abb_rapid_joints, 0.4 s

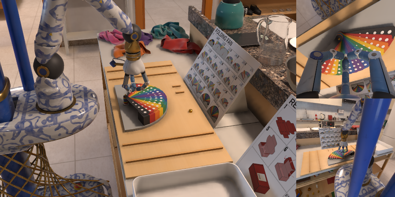R joints 20 10 23 131 -7 39 -26, 388 5 889, 1 0 -100, 83 55 1, 10, tips 0 -12 132, 11 6 132, -12 6 133. Torso joints 483. Base. Camera 216 -1170 1573, 16 84 -52, 98 -20 -2
MoveAbsJ [20.3,10.5,22.7,131.2,-6.5,38.7,-26.3], vmax, fine, tool0;
g_MoveTo 9.8;
Set_thumb [0.0,-12.4,132.3];
Set_index [11.2,6.5,132.3];
Set_middle [-11.7,6.4,132.5];
Set_torso [482.5];
Set_base [0.0,0.0,0.0];

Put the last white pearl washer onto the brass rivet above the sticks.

MoveAbsJ [21.7,6.0,24.0,139.1,-4.4,35.6,-33.9], vmax, fine, tool0;
g_MoveTo 0.0;
Set_thumb [0.0,-9.7,130.4];
Set_index [6.4,3.7,129.3];
Set_middle [-6.5,3.8,129.3];
Set_base [0.2,-0.1,0.0];
